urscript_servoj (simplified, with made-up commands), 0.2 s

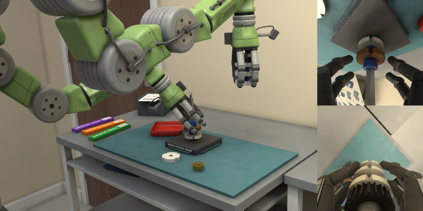R joints -2 24 71 18 121 147 -102, 611 -176 1116, 0 0 -100, -70 -71 0, 36, tips 19 -26 146, 18 26 146, -18 25 146, -18 -26 146. L joints -13 -3 36 76 46 -90 -94, 595 -6 968, 44 -43 -79, 70 71 0, 66, tips 18 41 146, 18 -41 146, -18 -41 146, -18 41 146. Torso joints 805. Base. Camera -279 -789 1353, 65 71 -27, 72 -69 -7
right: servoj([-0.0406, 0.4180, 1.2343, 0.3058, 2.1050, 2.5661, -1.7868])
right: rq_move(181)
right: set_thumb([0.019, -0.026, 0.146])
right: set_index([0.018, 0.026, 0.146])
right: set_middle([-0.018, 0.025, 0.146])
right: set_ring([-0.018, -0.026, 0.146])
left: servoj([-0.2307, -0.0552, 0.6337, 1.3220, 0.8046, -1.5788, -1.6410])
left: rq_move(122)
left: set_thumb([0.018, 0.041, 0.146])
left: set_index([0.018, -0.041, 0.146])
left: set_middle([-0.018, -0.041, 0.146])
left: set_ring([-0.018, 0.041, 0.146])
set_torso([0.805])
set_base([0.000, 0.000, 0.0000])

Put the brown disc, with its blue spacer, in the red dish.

right: servoj([-0.0407, 0.4180, 1.2364, 0.3046, 2.1039, 2.5676, -1.7876])
right: rq_move(211)
right: set_thumb([0.019, -0.010, 0.141])
right: set_index([0.018, 0.002, 0.138])
right: set_middle([-0.018, 0.003, 0.138])
right: set_ring([-0.018, -0.002, 0.137])
left: rq_move(160)
left: set_thumb([0.018, 0.030, 0.146])
left: set_index([0.018, -0.030, 0.146])
left: set_middle([-0.018, -0.030, 0.146])
left: set_ring([-0.018, 0.030, 0.146])
set_base([0.000, 0.000, 0.0001])
